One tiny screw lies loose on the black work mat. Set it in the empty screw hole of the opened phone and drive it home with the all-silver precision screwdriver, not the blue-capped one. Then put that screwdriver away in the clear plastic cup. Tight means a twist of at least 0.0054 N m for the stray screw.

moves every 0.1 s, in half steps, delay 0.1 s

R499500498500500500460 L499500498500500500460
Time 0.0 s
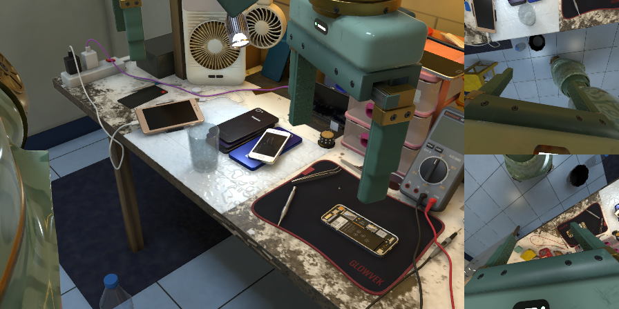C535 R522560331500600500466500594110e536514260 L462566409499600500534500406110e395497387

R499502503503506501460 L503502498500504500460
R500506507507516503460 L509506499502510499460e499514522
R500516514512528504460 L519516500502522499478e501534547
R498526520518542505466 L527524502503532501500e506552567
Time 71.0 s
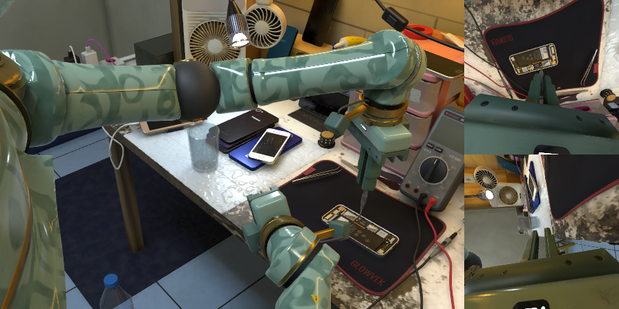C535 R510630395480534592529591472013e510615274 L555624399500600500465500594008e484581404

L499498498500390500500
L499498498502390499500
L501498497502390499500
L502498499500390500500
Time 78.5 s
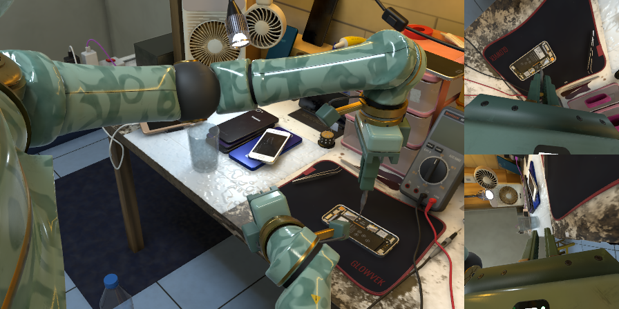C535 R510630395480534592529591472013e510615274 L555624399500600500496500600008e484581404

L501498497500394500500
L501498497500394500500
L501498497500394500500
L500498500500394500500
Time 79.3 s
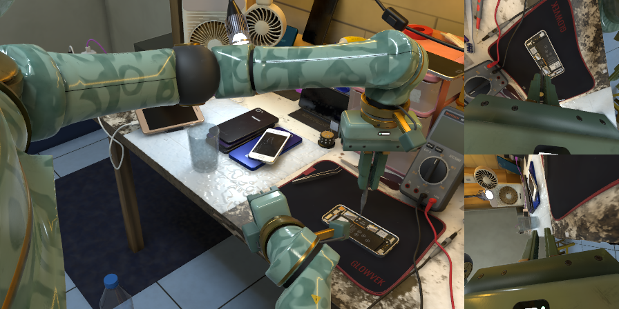C535 R510630395480534592529591472013e510615274 L555624398500600500400500492008e484575406

L500498500500392500500
L501498502498394501500
L500498500500394500500
L501498502500394500500
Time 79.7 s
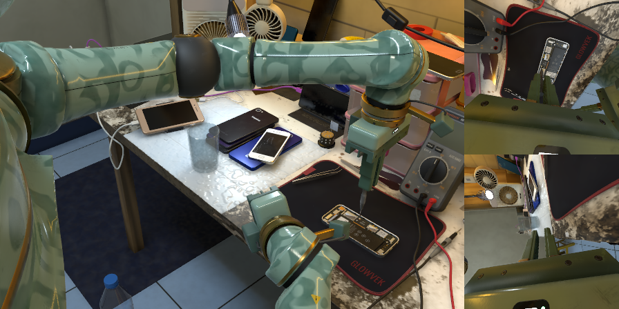C535 R510630395480534592529591472013e510615274 L555624399500600500438500422008e484572407

L498498501499394498500
L500498500500394500500
L498498501500394500500
L498498501500392500500
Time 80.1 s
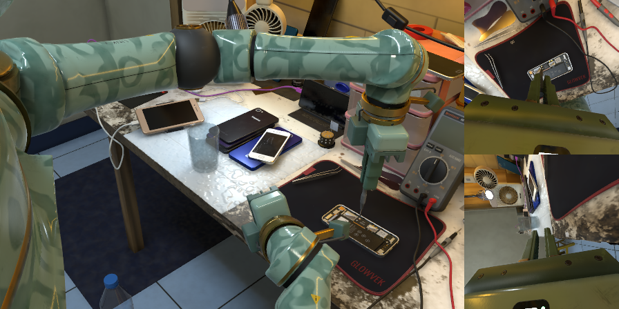C535 R510630395480534592529591472013e510615274 L556624399500600500513500401008e484569408

L498498501500392500500
L497498499500394500500
L497498499502394499500
L496498498501394497500
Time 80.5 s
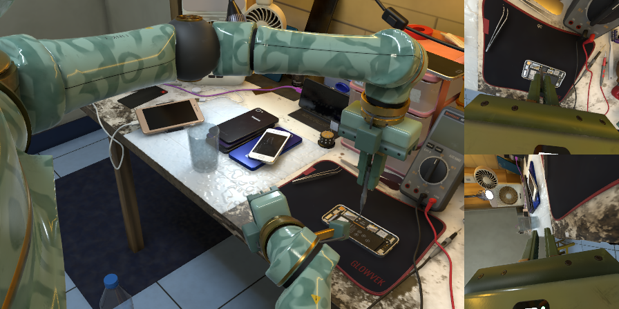C535 R510630395480534592529591472013e510615274 L555624399500600500581500442008e484566409

L497498499499394498500
L499498498500394500500
L499500498500400500500
L499500498500438500500
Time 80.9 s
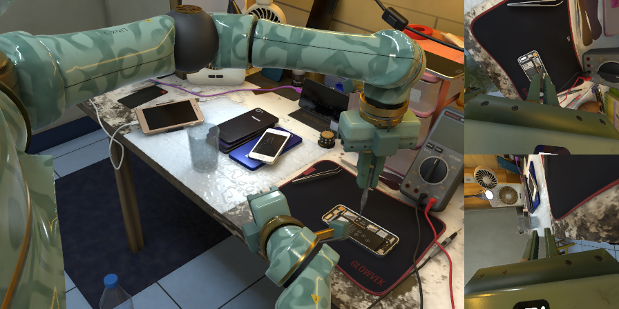C535 R510630395480534592529591472013e510615274 L555624399500600500598500518008e483563409

hold
L500500500500496500500
hold
L498498501
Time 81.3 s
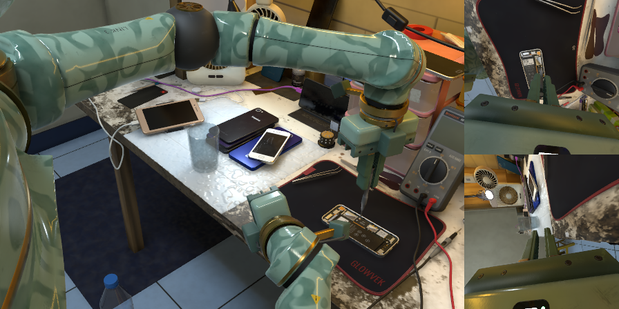C535 R510630395480534592529591472013e510615274 L555624399500600500593500536008e484562409

hold
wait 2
L499500498
L499502498
L499504498
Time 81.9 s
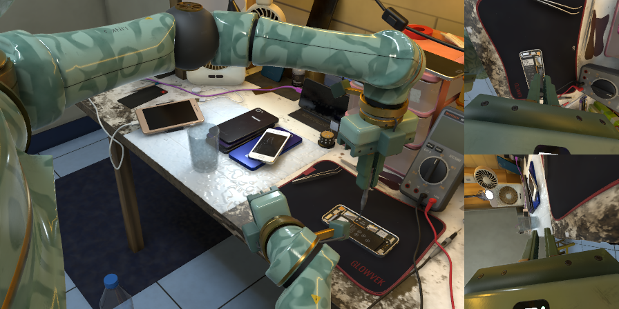C535 R510630395480534592529591472013e510615274 L555624399500600500593500536008e484562409

L498504501
L500502500500524500500
L500502500500568500500
L500502500500598500500
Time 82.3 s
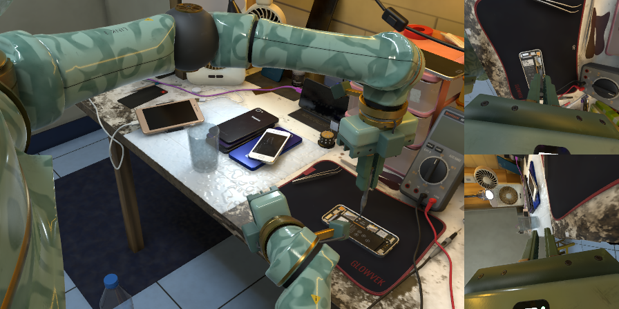C535 R510630395480534592529591472013e510615274 L555625399500600500596500529008e484563409

L500502500500608500500
L501502497500610500500
L501502497500608500500
L499500498500608500500
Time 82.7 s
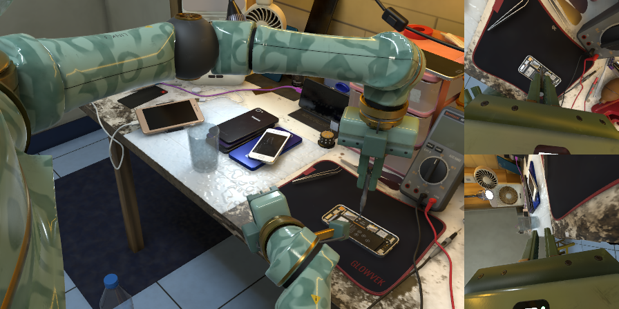C535 R510630395480534592529591472013e510615274 L555625399500600500589500454008e483566409

L499500498500610500500
L499502498500610500500
L501502497501608502500
L501502497501608502500
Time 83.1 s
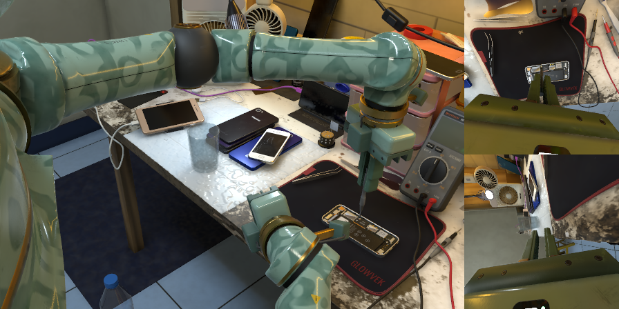C535 R510630395480534592529591472013e510615274 L555625399500600500527500404008e483569408

L499502498500608500500
L498502497500608500500
L498502497500608500500
L499502498498608501500
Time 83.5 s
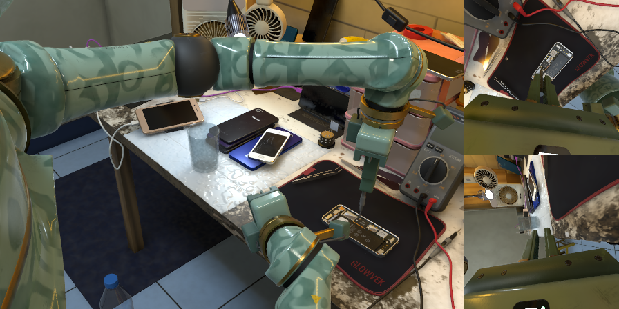C535 R510630395480534592529591472013e510615274 L555625399500600500448500415008e484573407

L499502498498608501500
L499502498500608500500
L499502498500608500500
L499502498500608500500
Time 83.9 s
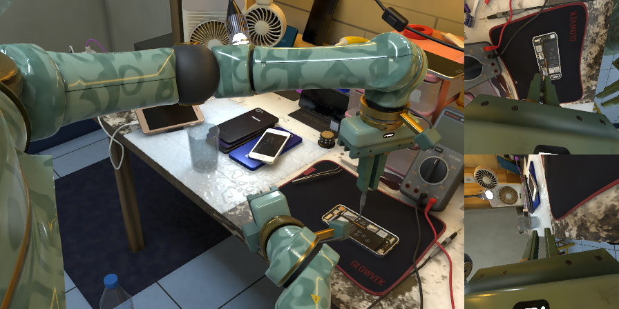C535 R510630395480534592529591472013e510615274 L555624398500600500402500480008e484575406

L497500499500608500500
L497500499500608500500
L498502501498606501500
L498502501498606501500
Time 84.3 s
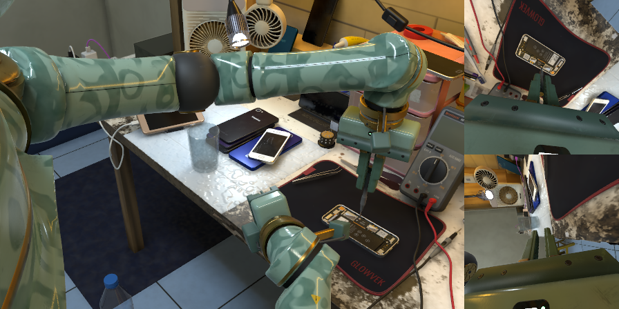C535 R510630395480534592529591472013e510615274 L555624398500600500419500558008e484578405

L497500499500608500500
L497500499500608500500
L498502501498608501500
L499502503498608501500
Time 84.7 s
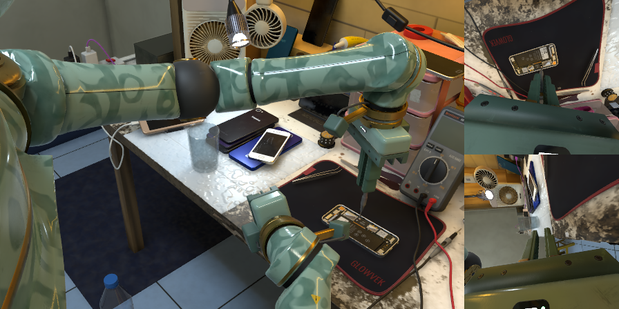C535 R510630395480534592529591472013e510615274 L555624399500600500486500599008e484581404

L498500501500608500500
L498500501500584500500
L498500501500540500500
hold
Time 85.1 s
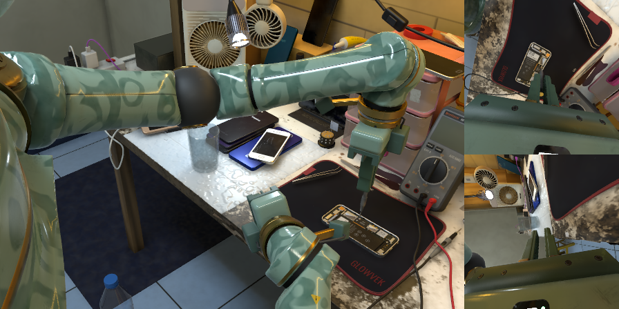C535 R510630395480534592529591472013e510615274 L555624399500600500558500582008e484583403

L500502500
hold
hold
L500496500
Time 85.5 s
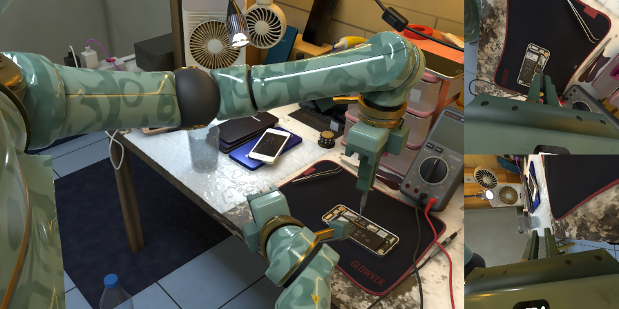C535 R510630395480534592529591472013e510615274 L555624399500600500561500579008e484584403

L500494500500492500500
L499494498500454500500
L498496497500412500500
L499496498500394500500
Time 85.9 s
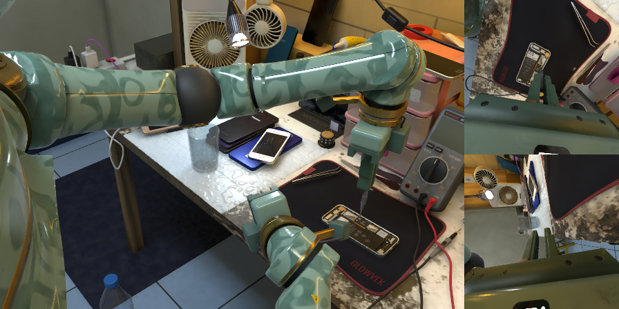C535 R510630395480534592529591472013e510615274 L555624399500600500549500587008e484583403

L501498497500390500500
L500498496502390499500
L498498497502390499500
L500498500500390500500
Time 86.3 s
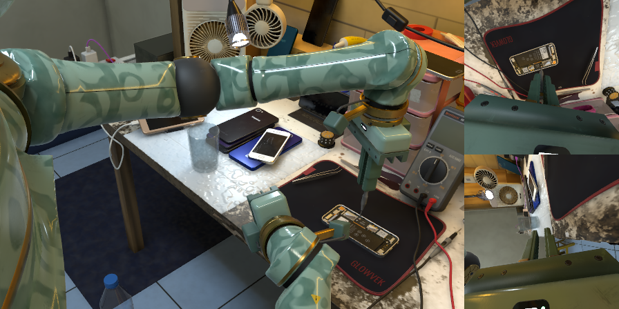C535 R510630395480534592529591472013e510615274 L555624399500600500469500595008e484580405

L502498499500390500500
L502498499500392500500
L500498500499392498500
L500498500500390500500
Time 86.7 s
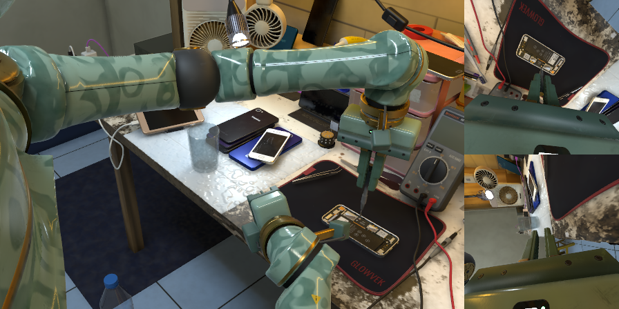C535 R510630395480534592529591472013e510615274 L555624398500600500409500541008e484576406

L500498500500390500500
L502498499500390500500
L502498499500390500500
L500498500500390500500
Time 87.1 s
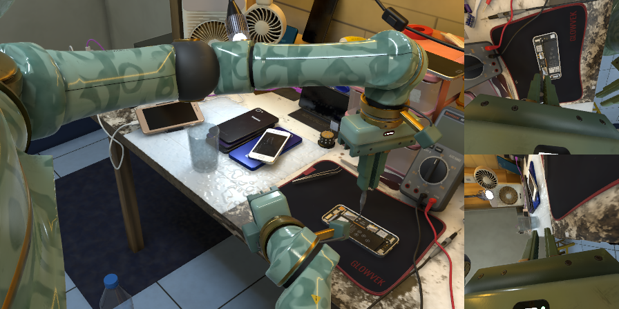C535 R510630395480534592529591472013e510615274 L555624399500600500408500460008e484573407

L498498501500390500500
L500498500500390500500
L500498500500390500500
L501496502500390500500
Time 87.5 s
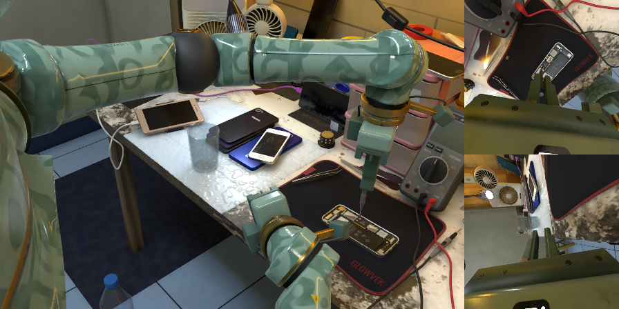C535 R510630395480534592529591472013e510615274 L555624399500600500468500405008e484570408

L498498501500390500500
L497498499502390499500
L497498499502392499500
L497498502499392498500
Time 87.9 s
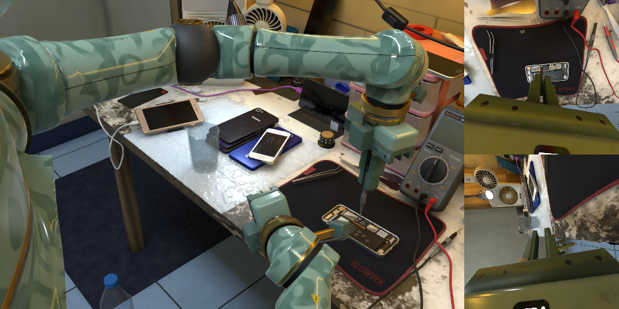C535 R510630395480534592529591472013e510615274 L555624399500600500549500413008e484567408

L496498500499390498500
L497498499500390500500
L499498498500390500500
L499500498499390498500
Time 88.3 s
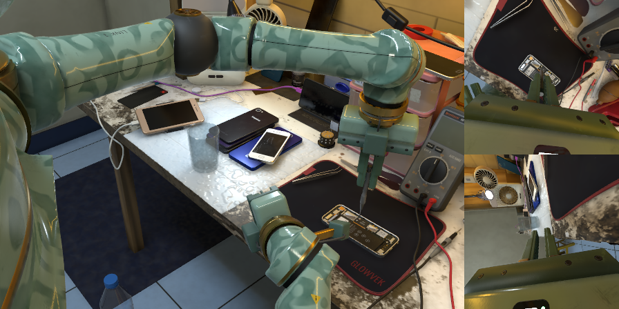C535 R510630395480534592529591472013e510615274 L555624399500600500598500478008e483564409

L497498499499398498500
L497500499500436500500
hold
L499500498500496500500
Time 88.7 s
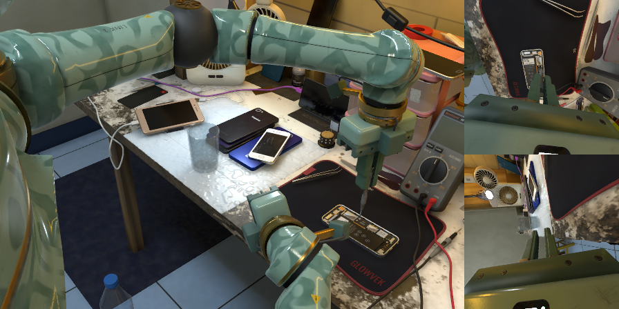C535 R510630395480534592529591472013e510615274 L555624399500600500589500545008e483561410

hold
hold
L500500500
L500502500
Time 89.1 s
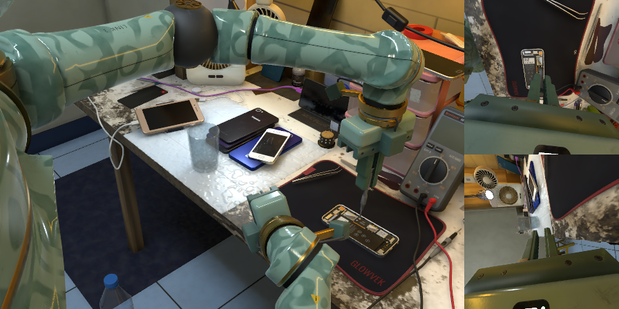C535 R510630395480534592529591472013e510615274 L555624399500600500588500547008e483561410

L499506498
L499506498
L500506500500508500500
L500506500500546500500
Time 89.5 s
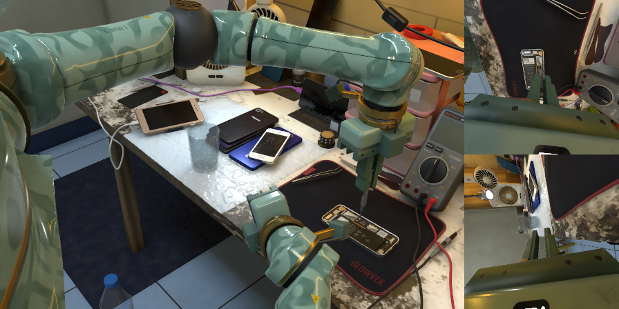C535 R510630395480534592529591472013e510615274 L555625399500600500589500546008e483562410

L500504500500588500500
L502504499500608500500
L502504499500612500500
L501504497500610500500
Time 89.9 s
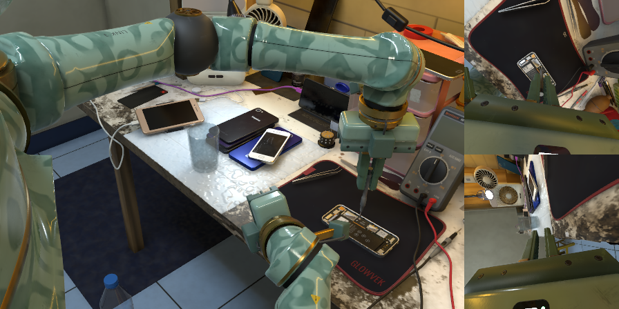C535 R510630395480534592529591472013e510615274 L555625399500600500599500483008e483564409

L501504497500610500500
L501504497500612500500
L499504498500612500500
L499504498500612500500
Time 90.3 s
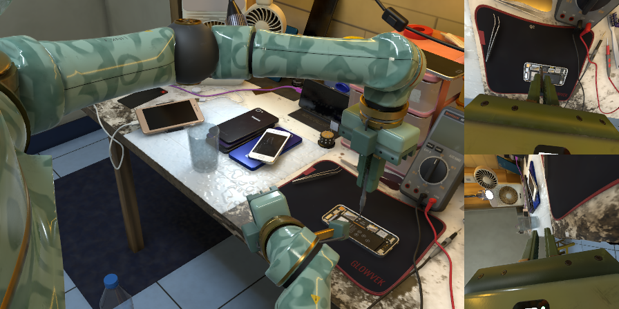C535 R510630395480534592529591472013e510615274 L555625399500600500554500416008e483568409

L501504497501604502500
L501504497501564502500
L500504500498522501500
L500504500
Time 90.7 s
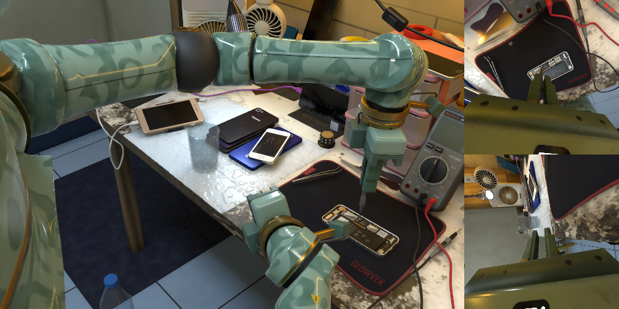C535 R510630395480534592529591472013e510615274 L555625399500600501497501400008e484570408

hold
hold
L501504497500526500500
L501504497500570500500
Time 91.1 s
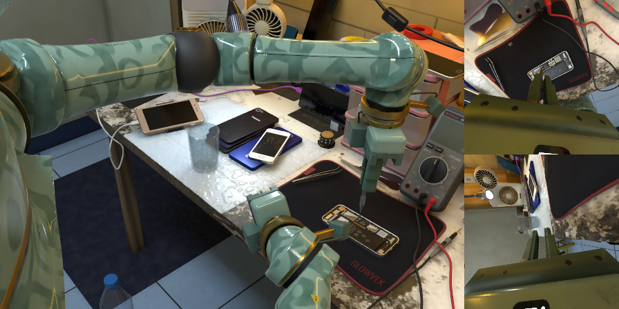C535 R510630395480534592529591472013e510615274 L555625399500600500494500400008e484570408

L499504498499600498500
L499504498499610498500
L498504497500612500500
L499504498500612500500
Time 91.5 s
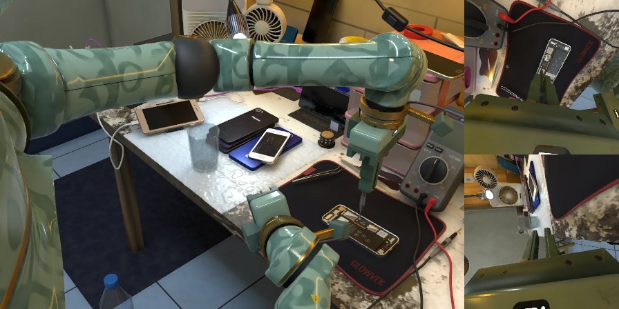C535 R510630395480534592529591472013e510615274 L555625399500600500429500430008e484573407

L498504497500612500500
L498504497500610500500
L499506498500610500500
L499504498498612501500
